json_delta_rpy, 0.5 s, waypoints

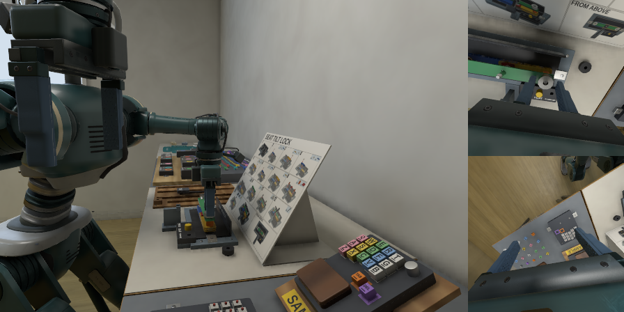R 334 -448 298, 0 0 -100, 0 100 0, 110. L 388 -5 83, 0 -1 -100, 27 -96 1, 40. Base. Camera 518 -736 332, -9 99 -15, 100 9 1

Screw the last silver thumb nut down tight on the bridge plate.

{"right": {"position": {"x": -0.1, "y": 0.0, "z": -0.1}}, "left": {"position": {"x": -16.1, "y": 71.3, "z": 28.0}, "rotation": {"roll": -0.1, "pitch": -0.2, "yaw": 19.5}}, "base": {"forward": -0.3, "left": 0.2, "turn_left": 0.0}}
